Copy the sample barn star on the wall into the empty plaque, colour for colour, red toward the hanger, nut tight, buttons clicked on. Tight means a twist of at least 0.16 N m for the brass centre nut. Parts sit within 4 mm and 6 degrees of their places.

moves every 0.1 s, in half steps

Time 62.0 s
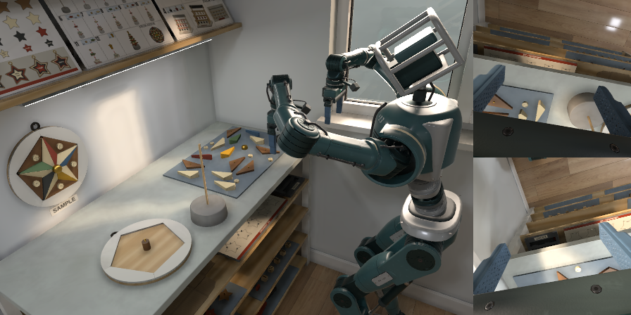C529 R585653585500600501445500417110e636609638 L527651529500600500444500417110e531608456

hold
B501502498
B504507492
B509514484
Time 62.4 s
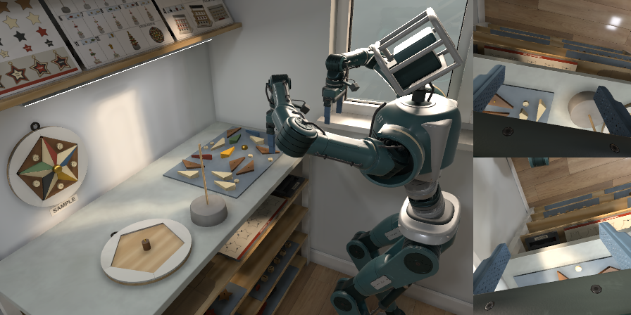C529 R584653585499600501444500417110e636609637 L527651530500600500444500417110e529608456

B513521476
B517526471
B519530466
B521533463
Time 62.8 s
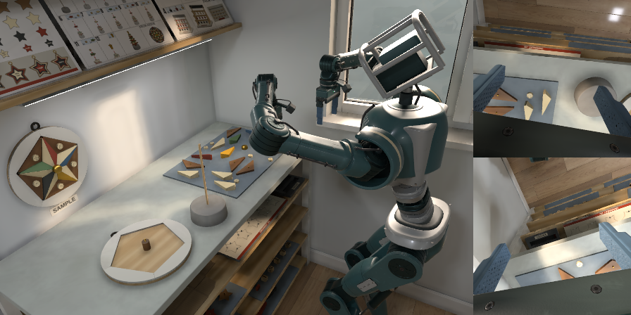C529 R577653585500600501436500423110e635609632 L515651535500600500436500423110e512608461

B521533462
B521532463
B519529466
B517526471
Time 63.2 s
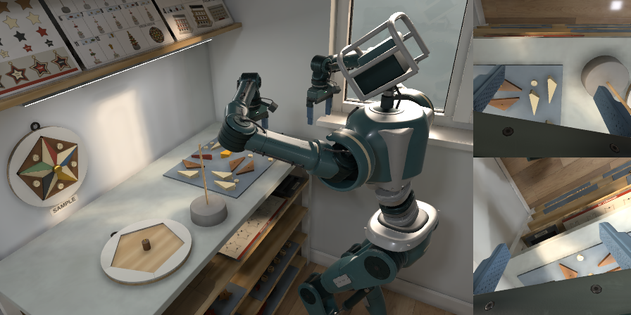C529 R570653585500600501428500431110e632609626 L502652543500600500428500431110e492608469

B513520477
B509514484
B504507492
B501504496
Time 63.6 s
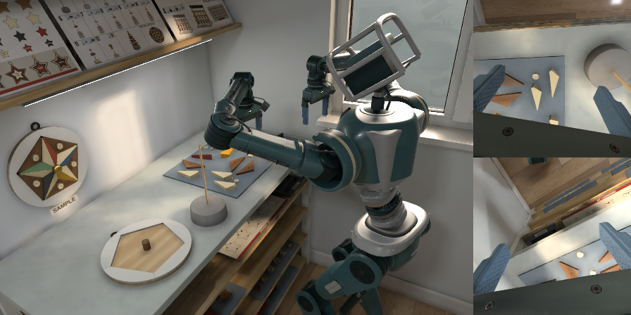C529 R567653586500600501425500434110e631609623 L498652546500600500425500434110e482608474

B502506493
B504513486
B506520480
B508526475
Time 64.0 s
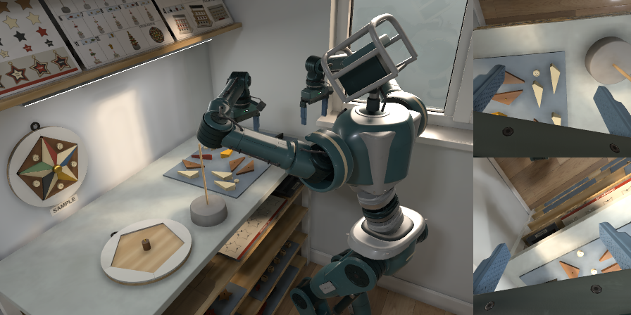C529 R566653585500600501423500436110e630609620 L495651548500600500423500436110e476608476

B509530470
B510532466
B511533465
B511534465
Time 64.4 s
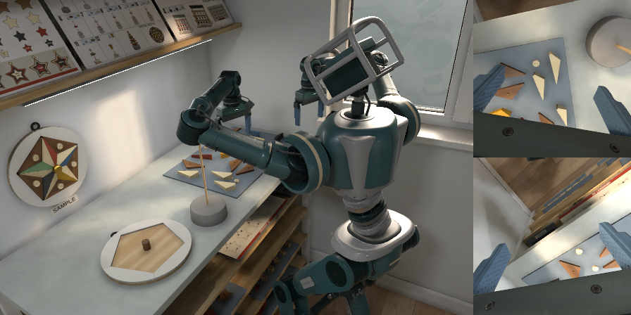C529 R560653582500600501416500445110e628609611 L485651553500600500416500445110e461608483

B510533466
B510530469
B509526473
B507521478
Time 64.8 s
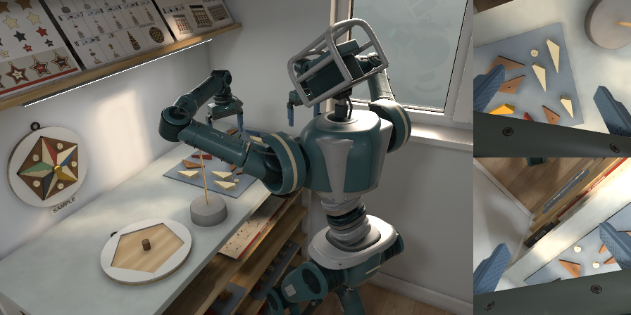C529 R555653581500600501412500453110e625609603 L478652559500600500412500453110e447608491

B504516483
B502510490
hold
hold
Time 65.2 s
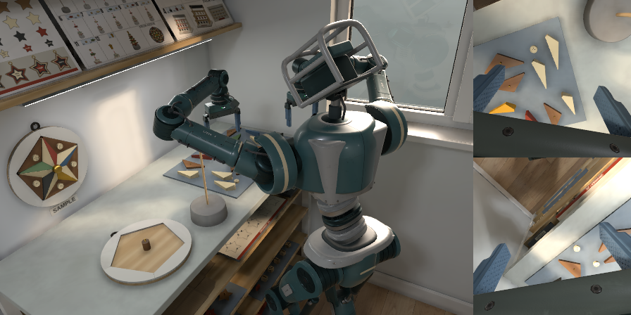C529 R553653580500600501411500455110e624609600 L476652560500600500410500455110e442608495

hold
hold
hold
R500498500 L500498500
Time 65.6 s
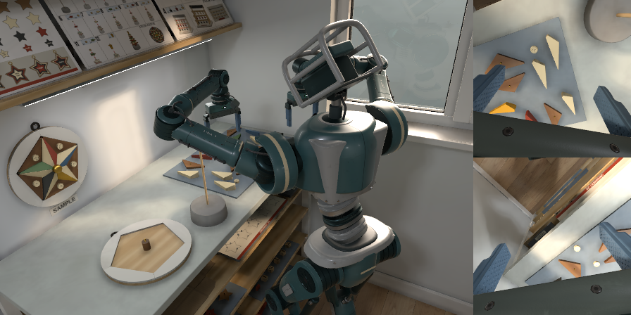C529 R553653580500600501411500455110e624609600 L476651560500600500411500455110e442608494

R500490500e500490500 L500490500e500490500
R500476500e500476500 L500476500e500476500
R500462500e500462500 L500462500e500462500
R500452500e500456500 L500452500e502456500
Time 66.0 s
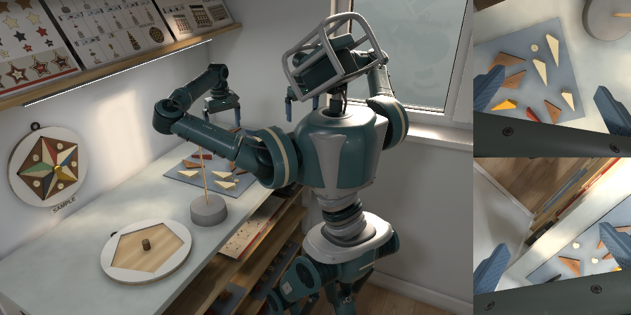C529 R553647580500600501411500455110e624605600 L476645560500600500411500455110e442604494

R500448500e500454498 L500448500e502456500
R500454500e500458500 L500454500e500458500
R500458500e500458500 L500456500e500458500
R500460500e500460500 L500460500e500458500
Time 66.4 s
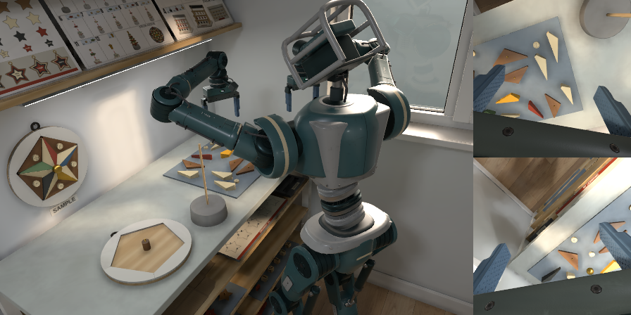C529 R553636580500600501411500455110e624595600 L476635560500600500410500455110e442594495

R500462500e500460500 L500462500e500460500
R500462500e500460500 L500462500e500460500
R500460500e500460500 L500460500e500460500
R500460500e500460500 L500460500e500460500
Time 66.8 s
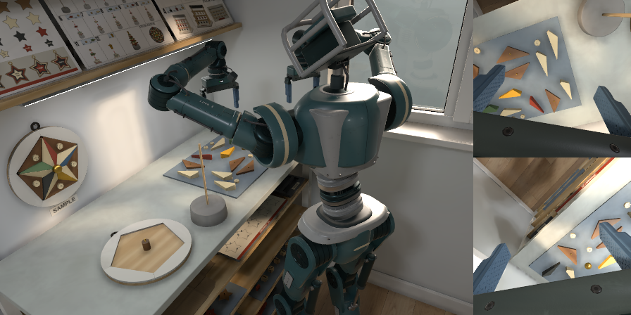C529 R553628580500600501411500455110e624586600 L476626560500600500410500455110e442585494

R500466500e500462502 L500466500e498462500
R500476500e500468502 L500476500e498468500
hold
hold
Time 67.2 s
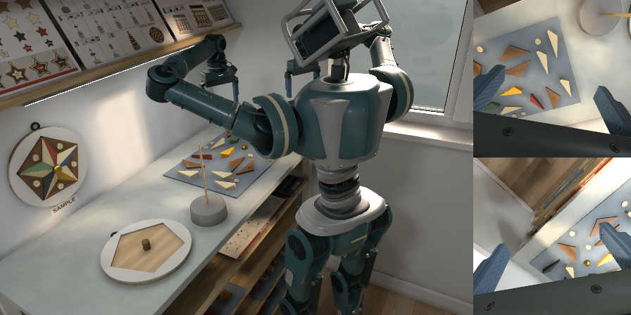C529 R553624580500600501411501455110e624580600 L476622560500600500411500455110e442579494

hold
hold
hold
R518518505500504500500 L494518494
R541542512500510500500 L487544485
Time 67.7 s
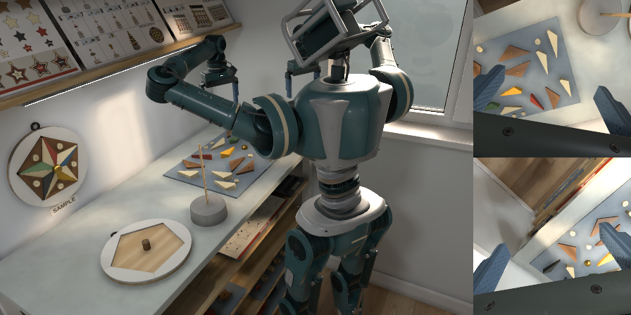C529 R554624580500600501410500455110e626581600 L476622560500600500410500455110e442580494

R571572520500516500500 L477578475
R595596525500522500500 L470606466e474550459
R607608528498524500500 L464620460e476554453
R609610528500524500500 L466614460e480552453
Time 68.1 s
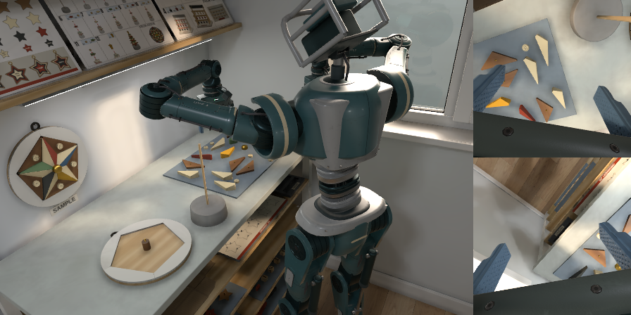C529 R573644586500600500405500470110e647594598 L469645553500600500411500455110e437590486

R607610528500526500500 L474588469
R607610528500526500500 L483558479
R609608530500524500500 L492528492
R609608530500524500500
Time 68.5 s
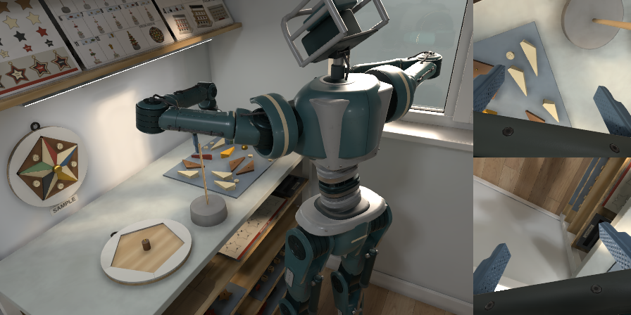C529 R597669592500600500401500489110e671609582 L465659548501600500411501455110e435597480

R607610528500526500500
R603612523500526498500
R588614501502526498500
R570616472502528500500
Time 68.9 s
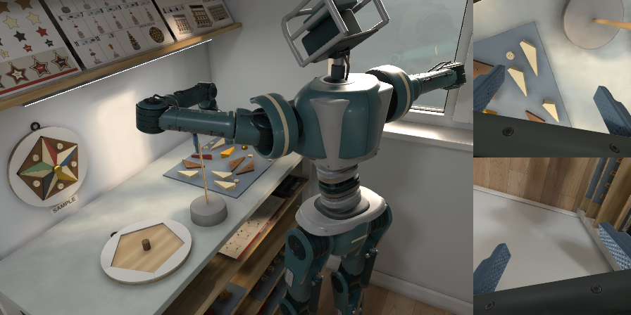C529 R617690596500600499400500505110e682613566 L465659548500600500411500455110e435597480

R549622440500530500500
R534624420500530500500
R527626411500530500500
R527624411500530498500
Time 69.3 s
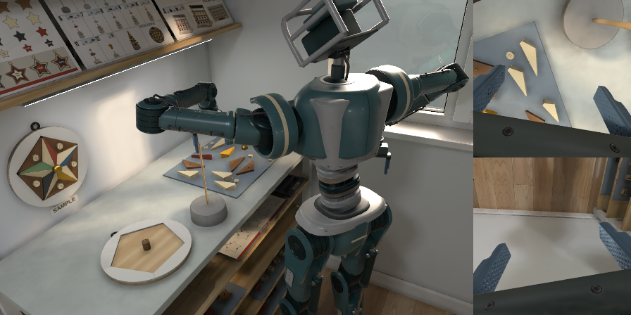C529 R627717582500600500404500527110e681615567 L465659548500600500411500455110e435597480

R529624409500530498500e452548568
R526616415500528500500
R517580443500520502500
R508542464500512502500e494536496 L500500498
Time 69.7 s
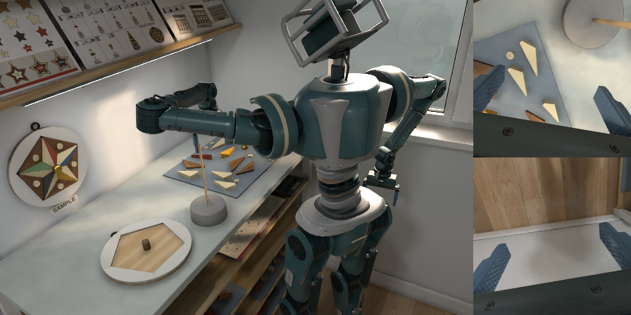C529 R632744563500600500412500547110e672627578 L465659548500600500411500455110e435597480

R503524480500506500500e513528473
R503522482500506500500e520528463
R503522484500506500500e520528459
R505522484500506500500e520526455
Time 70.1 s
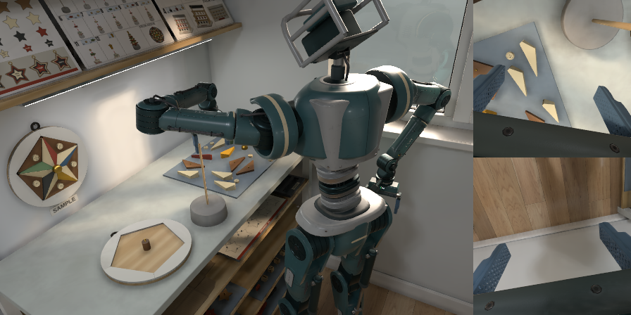C529 R633749559500600500414500551110e675634571 L465659548500600500411500455110e435597480

R505522484500506500500e518526455
R505522484500506500500e516526453
R505522484500506500500e515526451
R505522484500506500500e513524451
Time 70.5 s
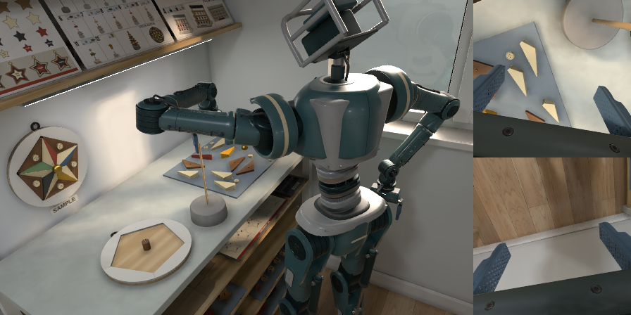C529 R634754555500600500416500555110e679639561 L465659548500600500411500455110e435597480

R505522484502506500500e513524449
R505532478502508500500e512534427
R508542470500510500500e507544400
R512548465500512500500e500544386
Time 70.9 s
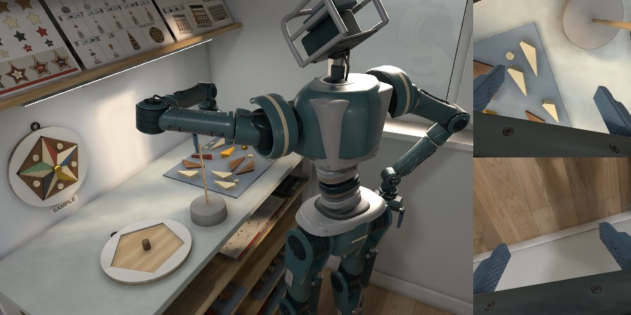C529 R636761551500600500419500559110e681647545 L465659548500600500411500455110e435597480

R514548467502512500500e490544385 L500500500
R512548467502512500500e480542389
R512548467502512500500e469540398
R510548466500512500500e461536410
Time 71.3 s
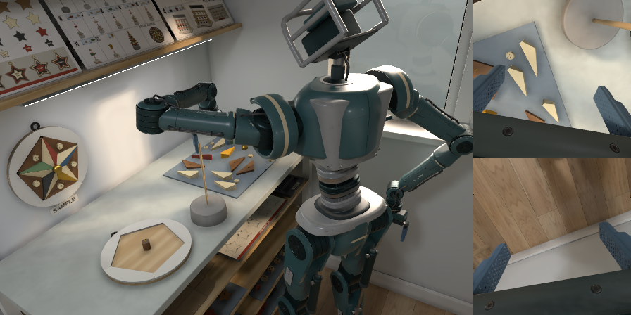C529 R638772543500600500425500566110e677656522 L465659548500600500411500455110e435597480

R507534476500508500500e471524442
hold
hold
hold
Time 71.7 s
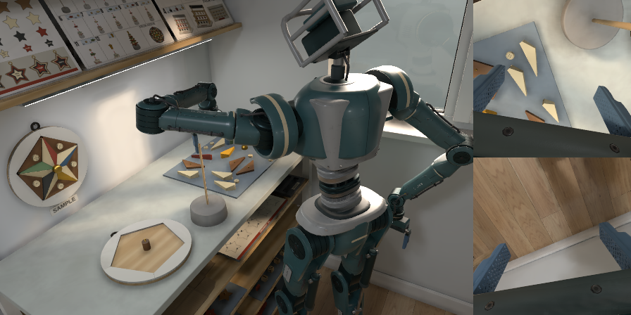C529 R640776540500600500427500569110e673659515 L465659548500600500411500455110e435597480

hold
B503496494
B509488482
B515480469
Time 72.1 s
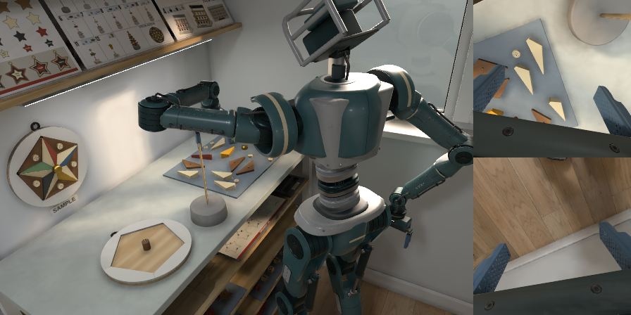C529 R643776541500600500430500571110e674659515 L469659555501600500409501458110e436597486

B519474461
R500502500 B520472459
B519475462
B514482472
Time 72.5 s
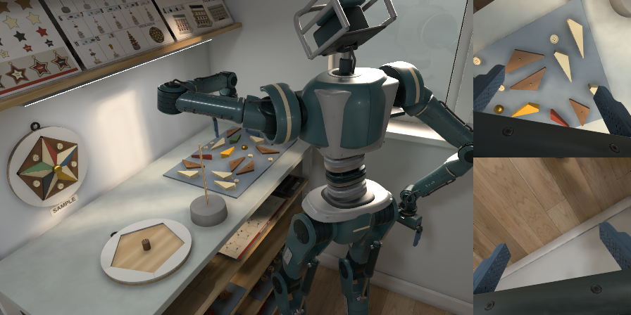C529 R655776544499600500439500579110e683659514 L484659579500600500405500469110e442597514

B507491485
B505495490
B511490482
B520481467
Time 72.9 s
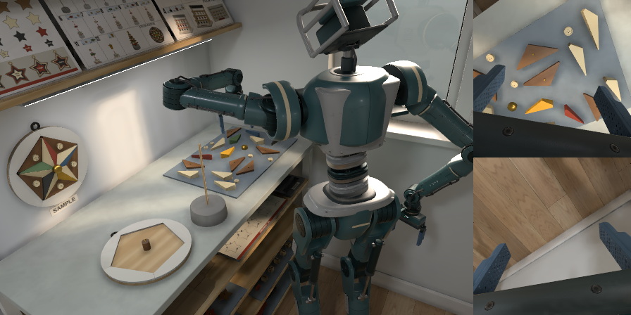C529 R659776545500600500443500582110e686659514 L489659587501600500403501474110e446597525

B526475456
B527474455
B523478463
B514487478
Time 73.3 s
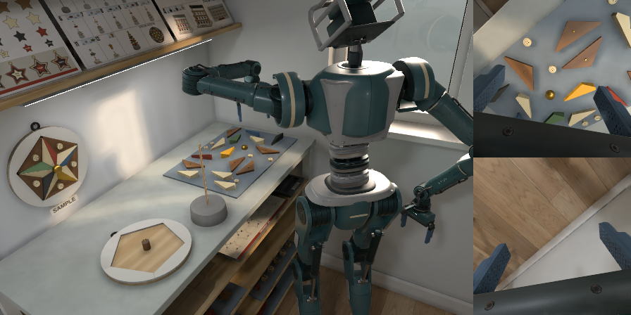C529 R670776548499600500453500588110e693659513 L507659612500600500401500486110e456597555

hold
hold
hold
hold
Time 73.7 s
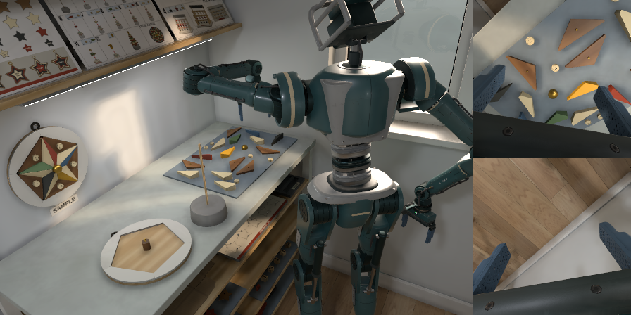C529 R670776548500600500453500589110e693659513 L507659612500600500401500486110e457597557

hold
hold
hold
L501506516502496500500
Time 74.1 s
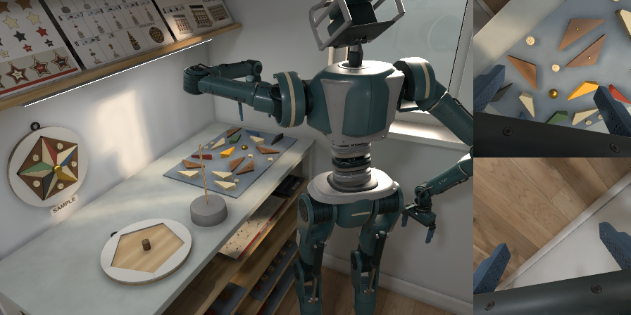C529 R670776548500600500454500589110e693659513 L507659612500600500401500486110e457597557

L502516538506492500460
L501528568510486503460
L501538592514480503460
L503544604516478503460e535502566
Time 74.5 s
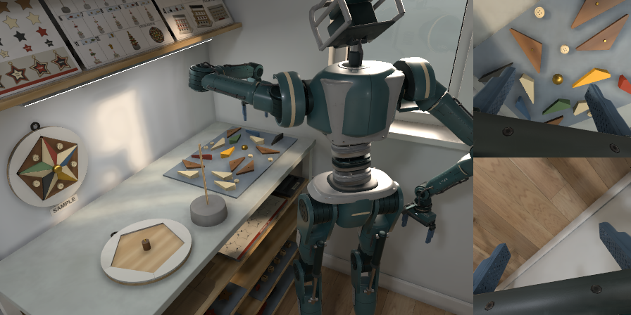C529 R670776548500600500454500589110e693659513 L508665628498600508403500474082e460598566

L502546608516478505460
L502546608518478505462
L503550606518478505500
L503558604516478507500
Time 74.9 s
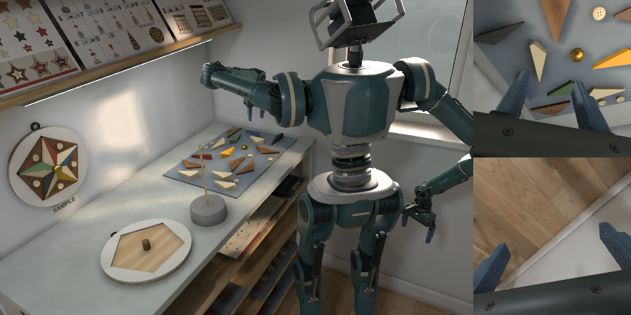C529 R670776548500600500454500589110e693659513 L508676651492598518409500459046e470601581

L503564600514478507500e561532567
L503566598514480507500e567534564
L501566596516480507500
L503568594516480509500
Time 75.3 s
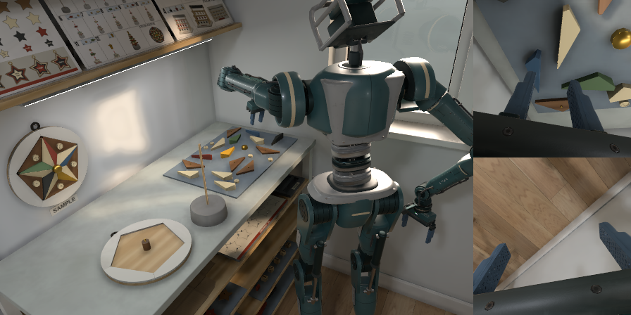C529 R670776548500600500454500589110e693659513 L508690673483595525417500445040e484609595

L501564590514482509500
L502548568510486507500
L502530544508490504500
L501512522
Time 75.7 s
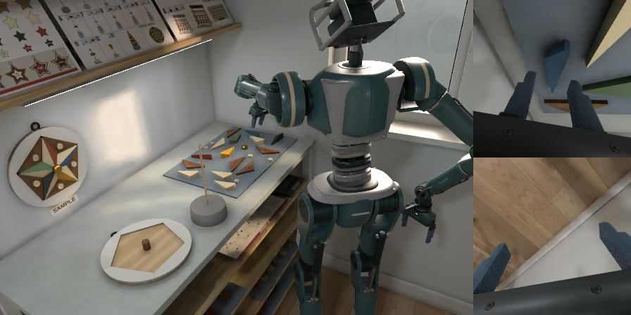C529 R670776548500600500454500589110e693659513 L508699685477593529422500438040e500621603

L500504508
hold
hold
L498536502
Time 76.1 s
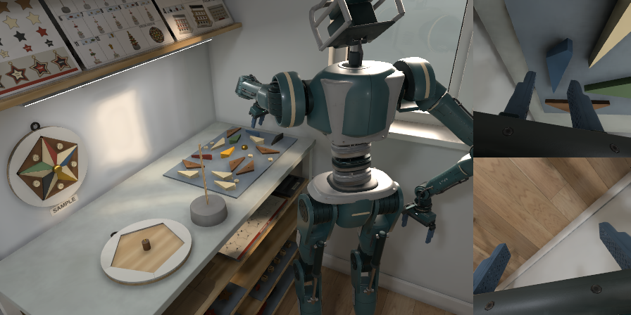C529 R670776548500600500454500589110e693659513 L508700686476593529422500437040e501621603

L494566504
L496564502498500500500
L498538502500498500494
L500518500
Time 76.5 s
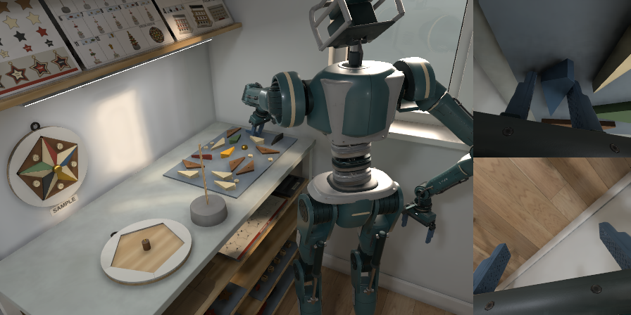C529 R670776548500600500454500589110e693659513 L507712687476593529423500437034e507630603

L500506498500500500500
L500500500500500500494
hold
L500500500500500500494
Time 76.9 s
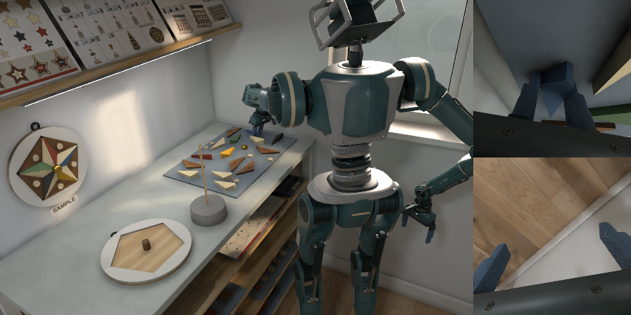C529 R670776548500600500454500589110e693659513 L507712687476593529423500437029e507631603

hold
hold
L500498500
L500478500e490478503
L502458498e478460501
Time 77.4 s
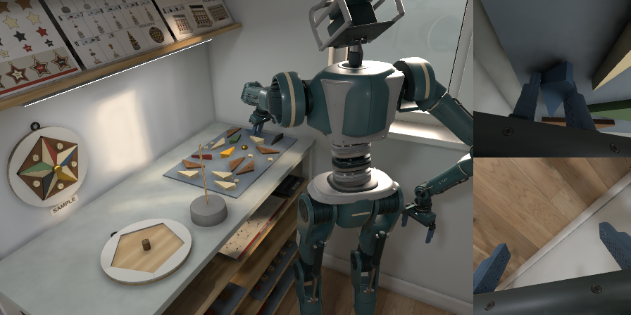C529 R670776548500600500454500589110e693659513 L508709687476593529423500437028e506629604

L511448485
L524452461500496500500
L542476430500494500500
L555500413498492500500e467462488
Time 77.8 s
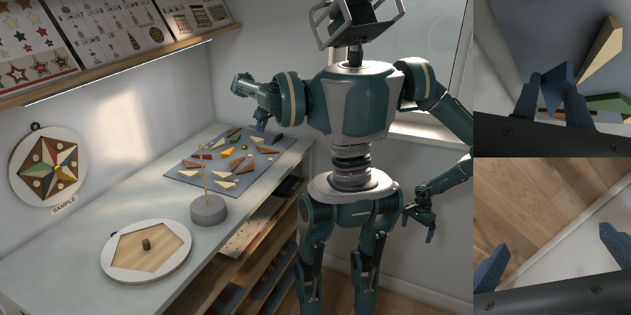C529 R670776548500600500454500589110e693659513 L514702675475593529424500434028e497618602

L539508440498494500500e486482495
L513504479
hold
hold
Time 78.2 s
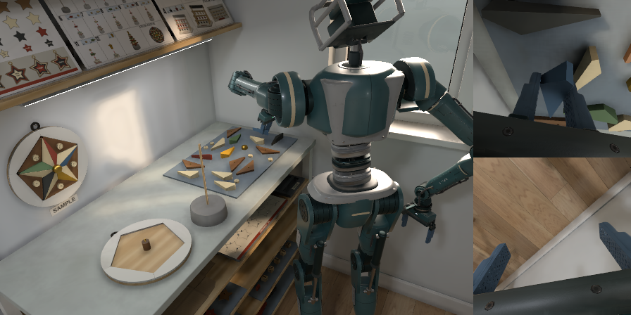C529 R670776548500600500454500589110e693659513 L518702670475593527426500433028e495616601

L502526498
L502550498
L500550498
L500532500
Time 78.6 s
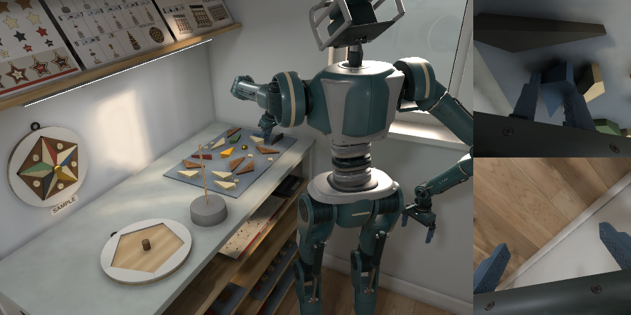C529 R670776548500600500454500589110e693659513 L518711670475593527426500433028e497621601

L502516500
L500504500500500500510
L500500500500500500505
L500496500
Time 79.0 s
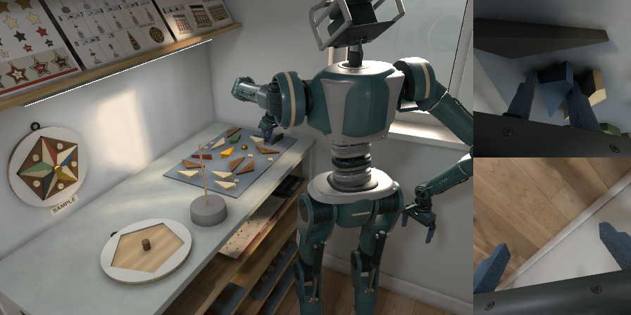C529 R670776548500600500454500589110e693659513 L518712670475593528426500433033e497622602

L500478500
L498458500e488466497
L498448500
L498452500498498498540
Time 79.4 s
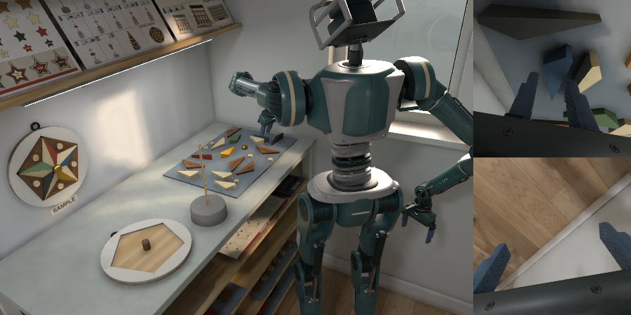C529 R670776548500600500454500589110e693659513 L518703670475593528426500433033e495617601

L494472498492498494540
L490488497487500489540
L486498497485500485540
L484502495481500483532
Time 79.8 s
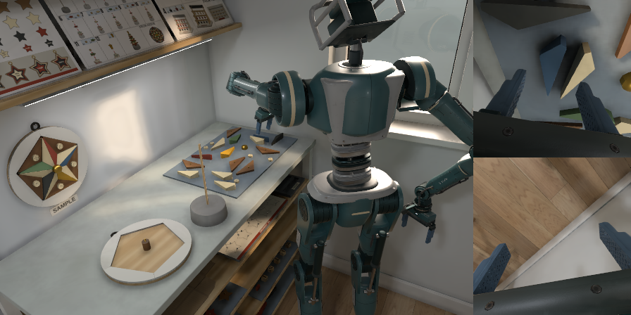C529 R670776548500600500454500589110e693659513 L515701669484597518426500432067e492616600

L478514493471500476500
L474524491465500470500
L482518493477500479500
hold
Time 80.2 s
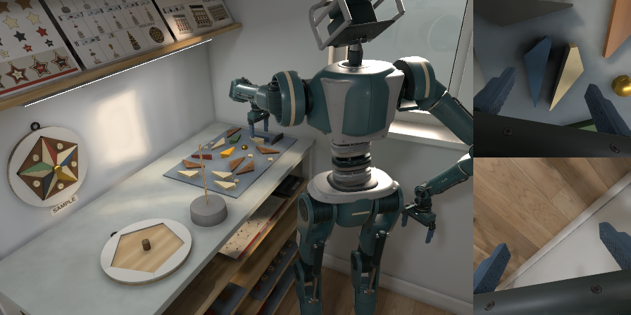C529 R670776548500600500454500589110e693659513 L511704668500600500426500433085e494623600

hold
hold
L502522500
L502542498
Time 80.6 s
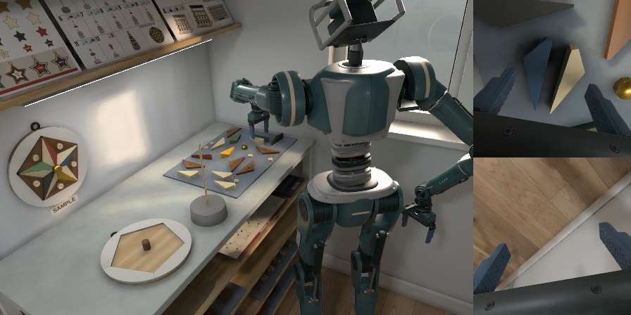C529 R670776548500600500454500589110e693659513 L512705668500600500426500433085e495624600

L502544498
L500532500502500500466
L500518500
hold
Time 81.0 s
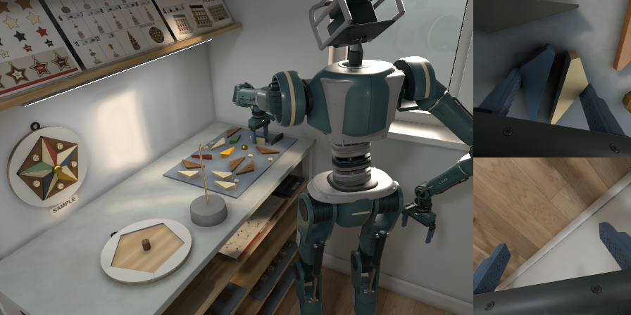C529 R670776548500600500454500589110e693659513 L512713668500600501426500433067e497629600

hold
hold
hold
L500500500500500500494
L500498500
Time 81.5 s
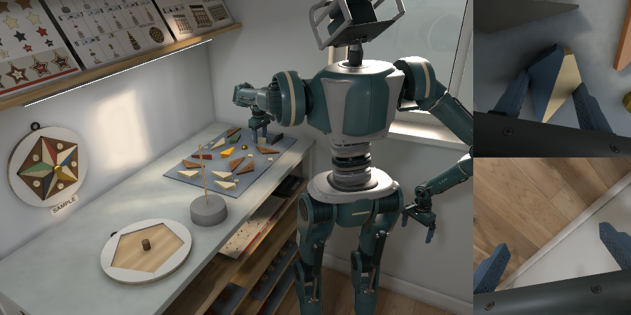C529 R670776548500600500454500589110e693659513 L512713668500600501426500433053e497629600

L500494500
L500480500
L500462500500500500504
L498440500e478458499
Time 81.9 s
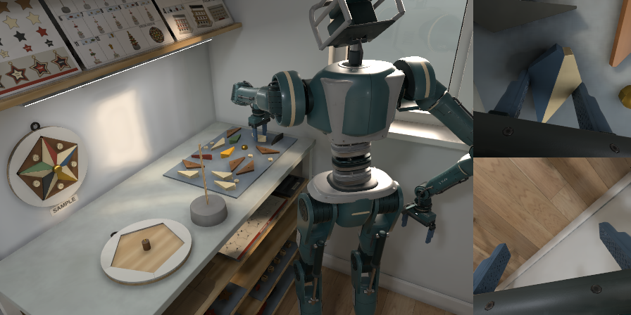C529 R670776548500600500454500589110e693659513 L512708668500600501426500433052e495626600

L496430498e476450499
L481448483498504500500
L462476464498508498500
L435492443500512498500
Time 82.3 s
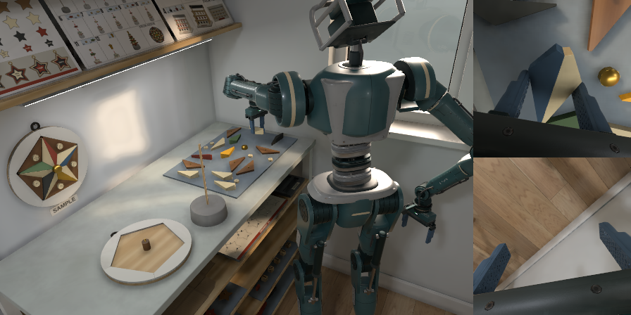C529 R670776548500600500454500589110e693659513 L508698664500600500424500435052e487618596

L416494428500514500500
L408496417500516500500
L408496415498516500500e424480420
L408496417498516500500
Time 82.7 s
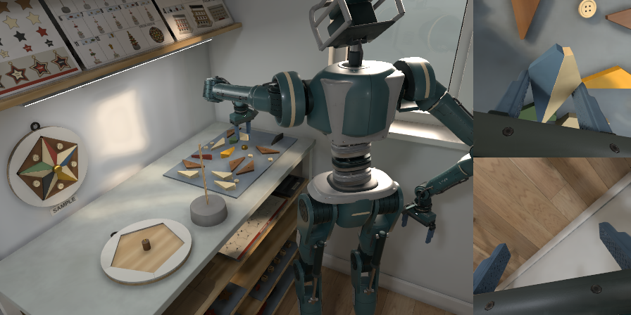C529 R670776548500600500454500589110e693659513 L489697647500600501417501444052e468614580

L406496417498516500500
L406496415498516500500
L406496417500516500500
L406496417500516502500
